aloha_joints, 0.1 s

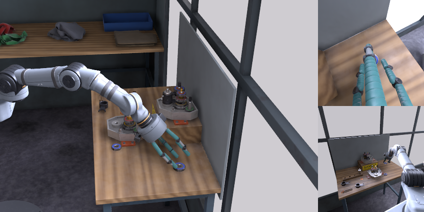R joints 33 -6 70 47 11 28 -64, 826 -367 51, 62 -17 -76, 14 -93 33, 64. Torso joints 760. Base. Camera 519 -1633 1020, 15 86 -49, 99 -16 2
[0.573, -0.099, 1.225, 0.816, 0.196, 0.497, -1.111, 0.50, 0.760, 0.000, 0.000, 0.000]

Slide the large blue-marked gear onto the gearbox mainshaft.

[0.557, -0.080, 1.287, 0.732, 0.176, 0.524, -1.105, 0.50, 0.760, 0.000, 0.000, 0.000]
